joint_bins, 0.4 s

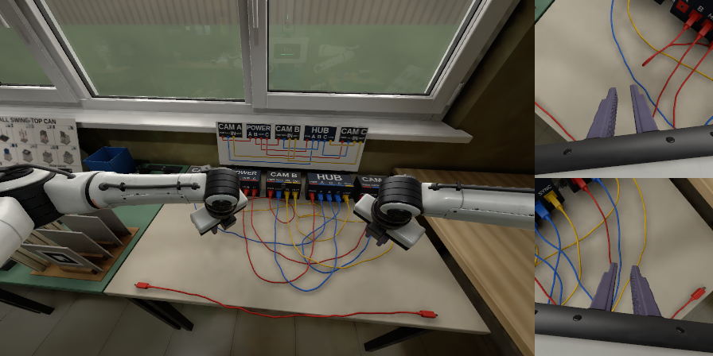R joints 95 49 -111 117 64 -84 119, 464 -280 99, 27 -28 -92, -74 -68 -1, 23. L joints 79 35 -92 113 59 -99 125, 460 184 98, 28 28 -92, 73 -68 1, 23. Torso joints 294. Base. Camera 154 7 567, 76 7 -65, 9 -100 0

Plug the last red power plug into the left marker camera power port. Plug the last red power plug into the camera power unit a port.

126 151 125 162 131 103 193 45 115 172 134 172 134 109 185 45 128 128 128 128
